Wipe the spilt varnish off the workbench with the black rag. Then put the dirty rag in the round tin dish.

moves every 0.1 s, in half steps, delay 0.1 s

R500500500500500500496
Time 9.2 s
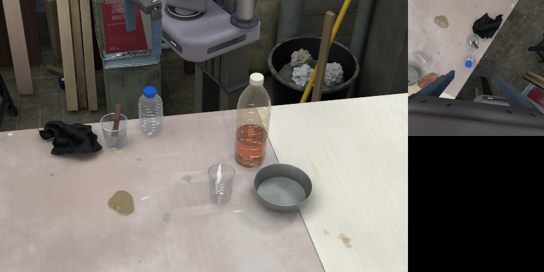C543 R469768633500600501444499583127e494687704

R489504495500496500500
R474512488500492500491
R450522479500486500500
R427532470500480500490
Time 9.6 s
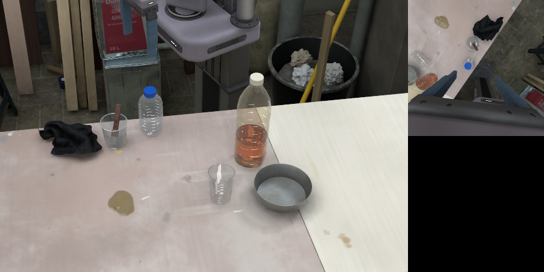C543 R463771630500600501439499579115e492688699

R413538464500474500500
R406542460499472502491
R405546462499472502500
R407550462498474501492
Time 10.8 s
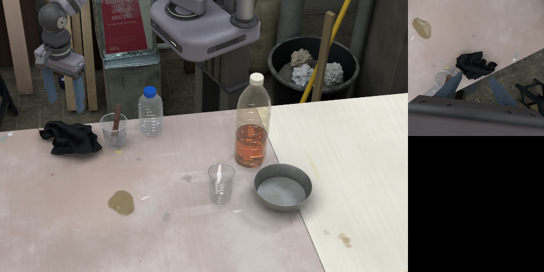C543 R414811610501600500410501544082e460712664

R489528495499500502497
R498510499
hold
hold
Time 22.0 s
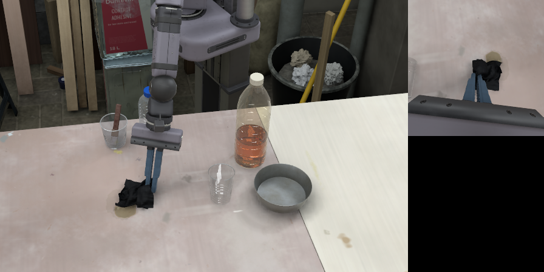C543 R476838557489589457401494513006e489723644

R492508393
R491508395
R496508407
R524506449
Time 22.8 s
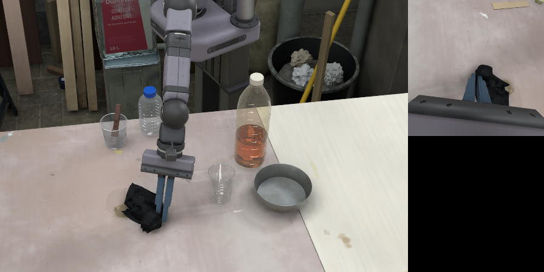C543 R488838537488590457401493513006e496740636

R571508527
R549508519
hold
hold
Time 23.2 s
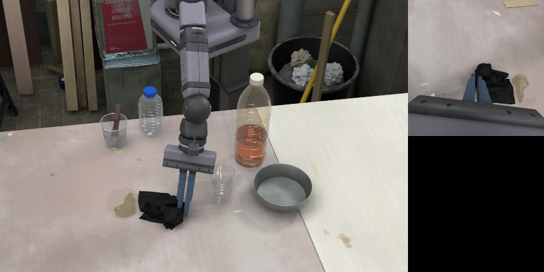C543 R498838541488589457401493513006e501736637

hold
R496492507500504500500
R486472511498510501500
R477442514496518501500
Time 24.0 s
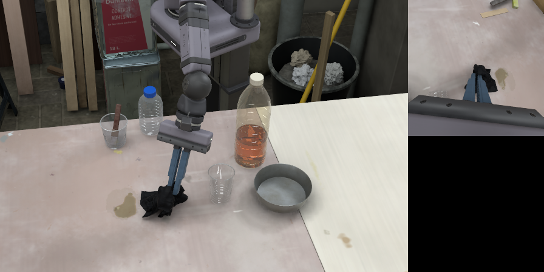C543 R489818546477586455407493535006e500720645

R433466522494524505500
R433510516497516503500
R441546510
R448562508
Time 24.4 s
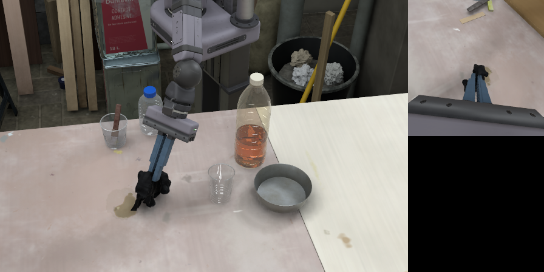C543 R475818550469584456412492546006e496718647

R450564506
R452562507
R452562507
R455558505
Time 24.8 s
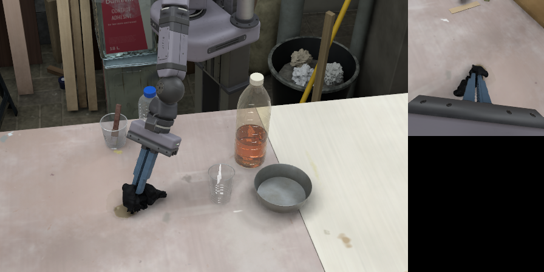C543 R465832551470584456412492546006e491725643

R459548498
R468530466
R476516432
R479514423
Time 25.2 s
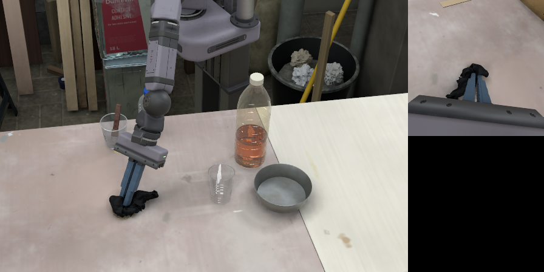C543 R458838544469584455412493546005e487735638

R480514427500500500500
R486514456
R495514511
R501514554
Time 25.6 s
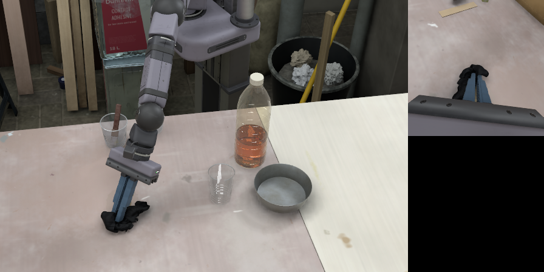C543 R455838536469584454412493546006e486743636

R502514584
R505514602
R505514602
R504514587
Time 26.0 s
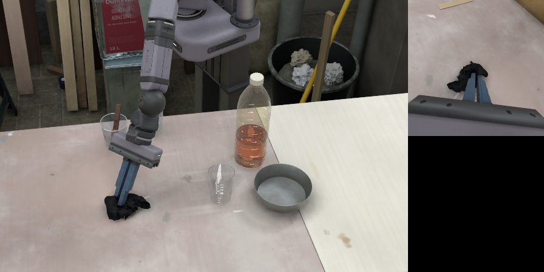C543 R456838555470583453411494546006e485727642

R496514528
R487514465
R481514422
R480514406
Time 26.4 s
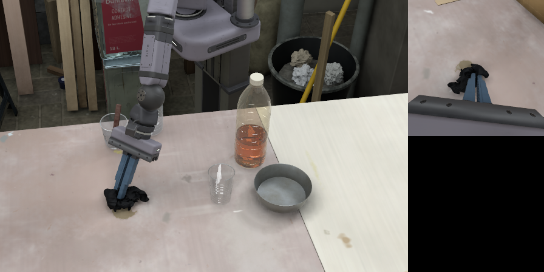C543 R454838549469584454412493546005e484731640

R483512416502500501500
R487512425
R493514460
R497514516
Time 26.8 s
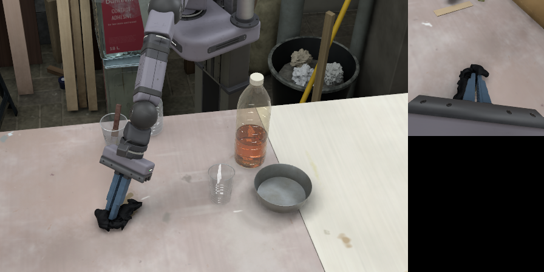C543 R451838535469584455412492546006e484746635

R501514559
R504514587
R505514602
R505514602
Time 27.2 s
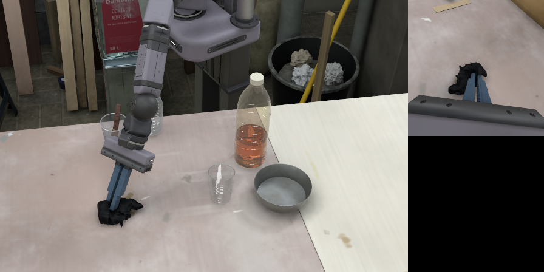C543 R451838550469583453412493546006e483730641

R503514582
R496514520
R487514459
R482512420
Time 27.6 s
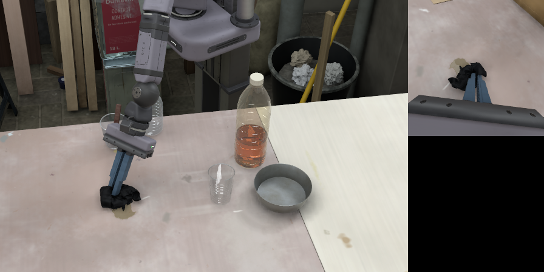C543 R450838554469583454412493546005e483727642

R480514406
R485512416
R488512428
R494514465
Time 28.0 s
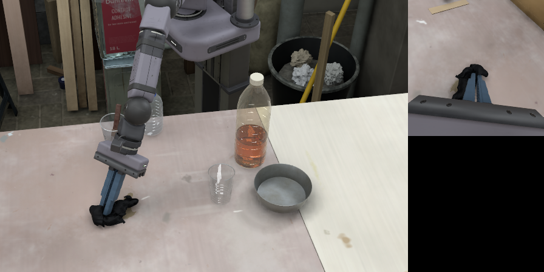C543 R446838537469584455412492547005e481745636

R499514518
R501514559
R504514587
R505514602
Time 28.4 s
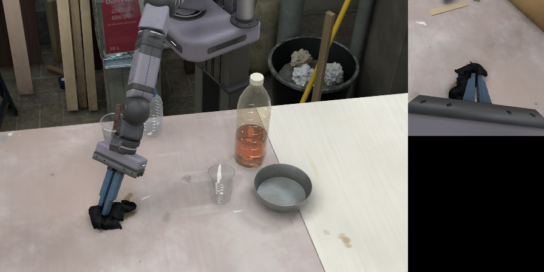C543 R446838545469583453412493546006e481735639

R505514602
R503514582
R496514520
R488514457
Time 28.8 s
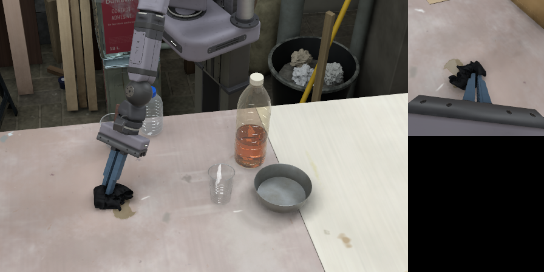C543 R446838558469583454412493546006e480725644

R483512418
R484512408
R486512419
R489512430
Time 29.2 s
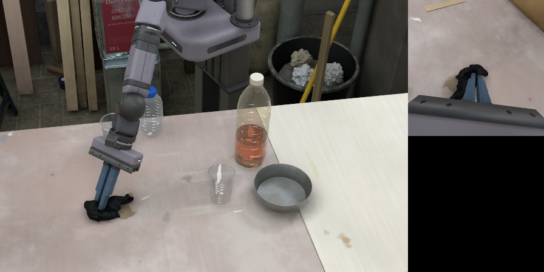C543 R442838541469584455412492547005e479741637

R494512458
R500512508
R502514549
R502514578
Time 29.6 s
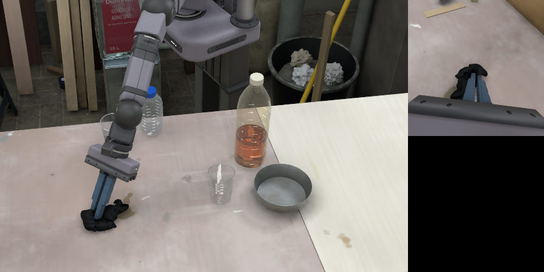C543 R442838539469583454412493546006e479741637

R505514597
R505514602
R506514593
R500514542
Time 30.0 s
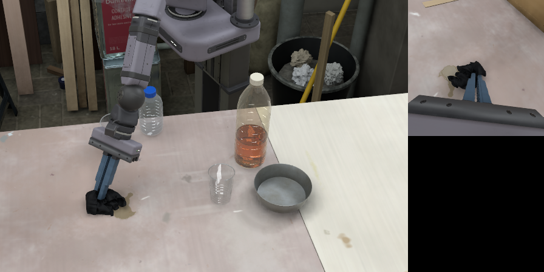C543 R442838558469583453411493546006e478726644

R490514476
R483512430
R482512411
R487512417
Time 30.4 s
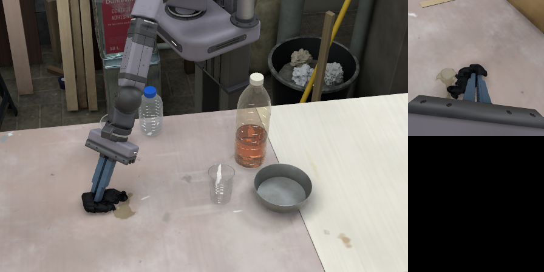C543 R439838547469584455412492547005e477735640

R490512428
R489512438
R477512472
R457512519
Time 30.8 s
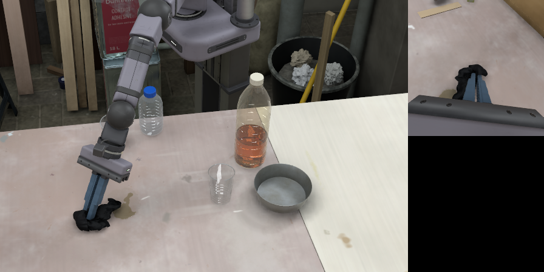C543 R436838535469584455412492546006e476750636

R440512547
R435512558
R437512559
R439512557
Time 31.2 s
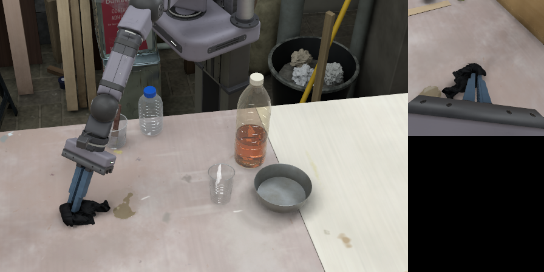C543 R423838545469583454412493546006e469742640

R455512545
R479512523
R495512509
hold
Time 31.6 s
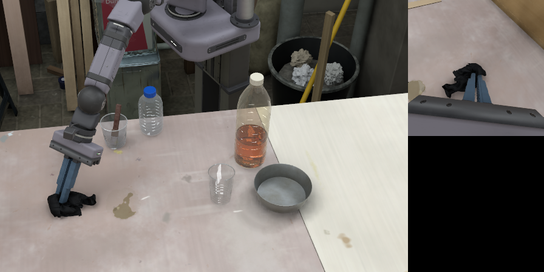C543 R417838550469583454412493546006e466739642

hold
R502502507504498499500
R507484511
R515456513502494499500
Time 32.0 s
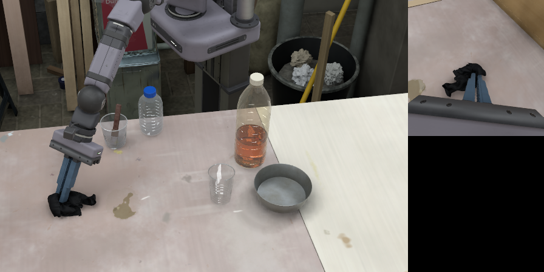C543 R418837551470584455411493545006e466737643

R523424513502490499500
R527408516502490499500
R528404517502490499500
R535412517503488497500
